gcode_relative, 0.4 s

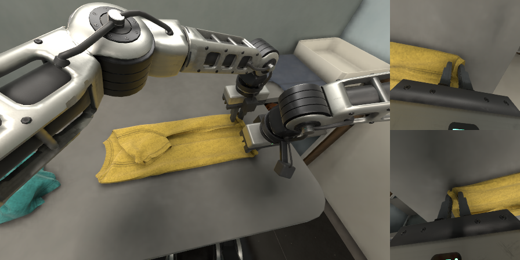R 365 -159 798, 27 6 -96, -19 98 1, 16. L 484 -136 797, 10 2 -99, 19 -98 0, 16. Base. Head 0 50. Camera 116 0 1174, 64 0 -77, 0 -100 0

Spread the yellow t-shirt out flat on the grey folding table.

T1 G91 G1 X-0.2 Y2.5 Z-0.1 A-0.2 B-0.2 C0.0 S10.3
T2 G91 G1 X-0.4 Y2.4 Z-0.5 A0.0 B0.0 C0.1 S10.5
